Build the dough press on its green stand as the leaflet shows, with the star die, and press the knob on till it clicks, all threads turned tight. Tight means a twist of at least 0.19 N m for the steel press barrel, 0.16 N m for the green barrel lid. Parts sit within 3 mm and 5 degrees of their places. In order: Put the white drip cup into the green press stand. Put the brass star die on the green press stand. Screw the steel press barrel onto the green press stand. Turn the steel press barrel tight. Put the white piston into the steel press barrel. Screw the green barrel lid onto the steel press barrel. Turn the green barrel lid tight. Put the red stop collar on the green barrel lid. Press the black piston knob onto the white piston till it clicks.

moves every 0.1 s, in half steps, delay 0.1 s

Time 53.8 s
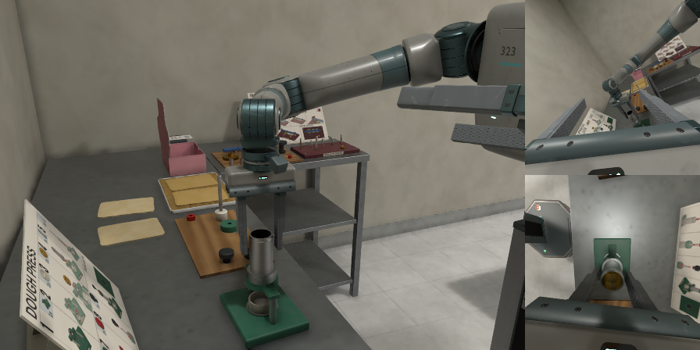C519 R502608439500600500403500476061e519544523 L557530382440507579573544552128e640598332

R502500504502476500500
R502500502502432500500
R502498502500392500500
R502498500500370500500e494478500
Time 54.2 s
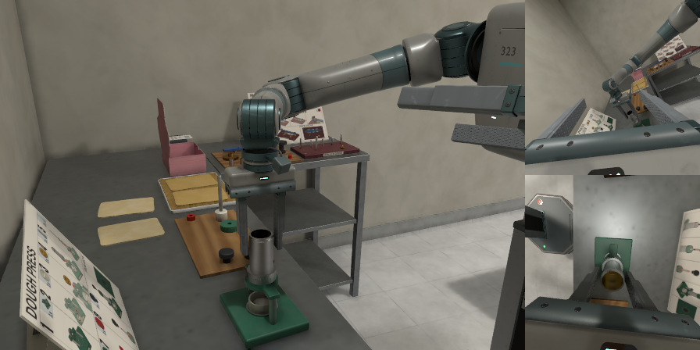C519 R502609439500600501410500456061e519543522 L557530382440507579573544552128e640598332

R502498502500362500500
R502498502500360500500
R502498502500360500500
R502498502500360500500e494480494
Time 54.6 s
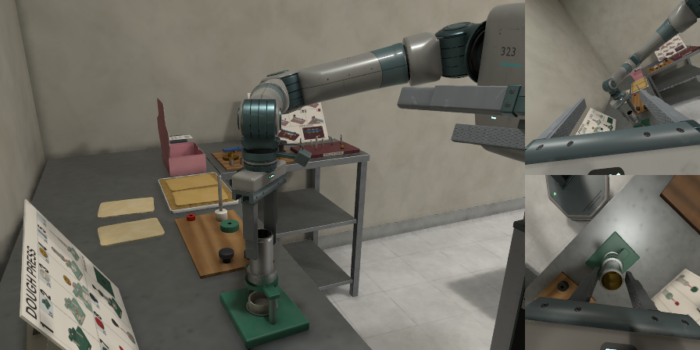C519 R502609439499600500458500409061e518540523 L557530382440507579573544552128e640598332

R502498502500360500500
R502496502502358500500
R502498502502358498500
R502498500502360500500e496482494
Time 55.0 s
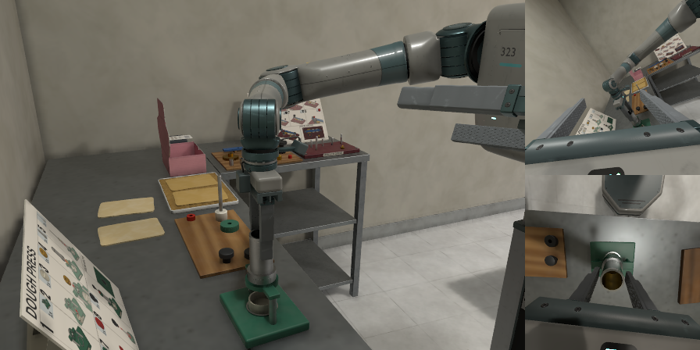C519 R502609439499600500545501411061e517536523 L557530382440507579573544552128e640598332

R500498500500360500500
R502498500500360500500
R502498502500360498500
R502498502500360498500
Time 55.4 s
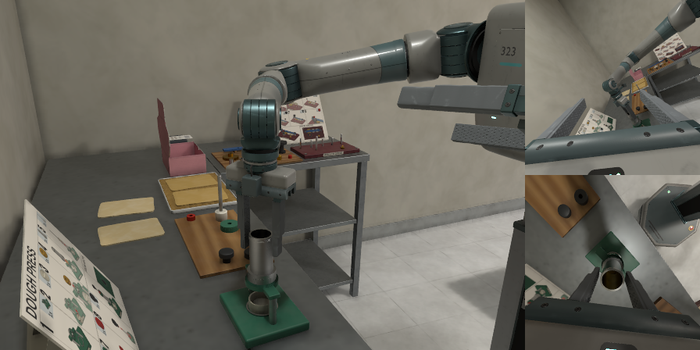C519 R502608439499600500596501471061e517534523 L557530382440507579573544552128e640598332

R502498502500358500500e496482496
R502498502500358500500
R502498502500358500500
R502498502500360500500
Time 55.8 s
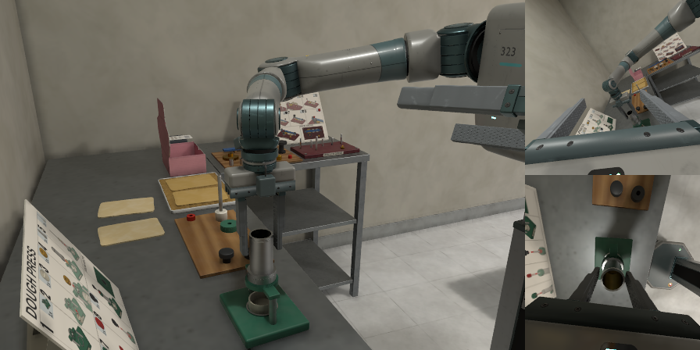C519 R502609439500600500587500549061e516531523 L557530382440507579573544552128e640598332

R502498500500360500500
R502498502500360500500e498488496
R502498502500360500500
R502498502500360500500
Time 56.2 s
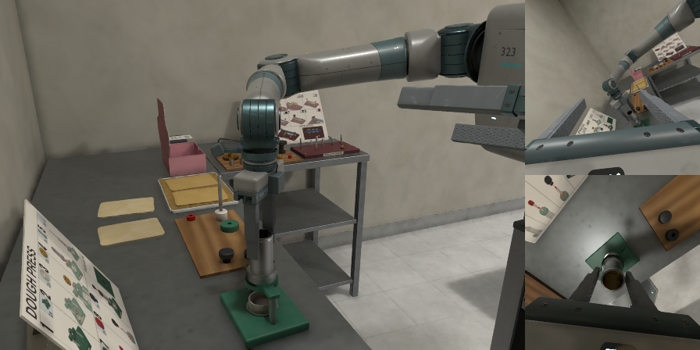C519 R502609439500600500525500597061e516529522 L557530382440507579573544552128e640598332

R502498500500360500500
R502498500500358500500e498488496
R502498500500358500500
R502498502500358500500
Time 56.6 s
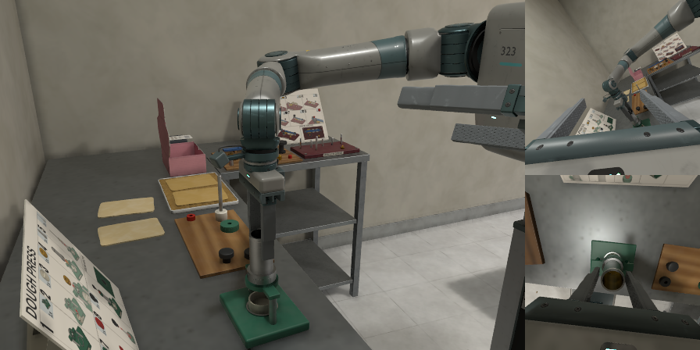C519 R502609439500600500447499585061e516527522 L557530382440507579573544552128e640598332

R502498502500384500500
R502498502500426500500
hold
hold
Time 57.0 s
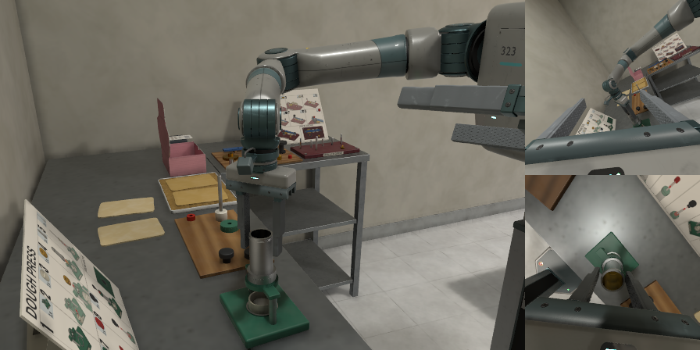C519 R502608439499600500408499539061e516527522 L557530382440507579573544552128e640598333

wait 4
R502498502
hold
R502498504
hold
hold
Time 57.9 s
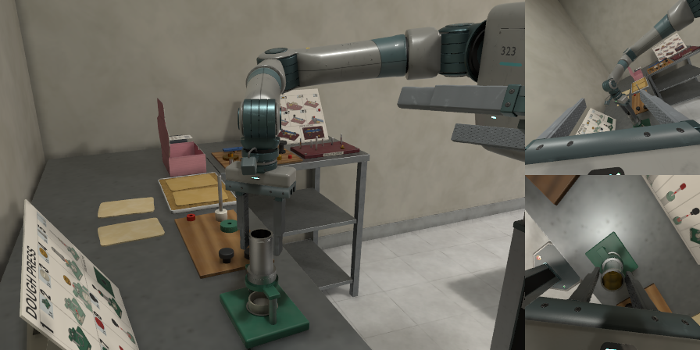C519 R502608439499600500407499537061e516527522 L557530382440507579573544552128e640598333

hold
R502498500500500500460
R500498500500500500460
R500498500500500500460
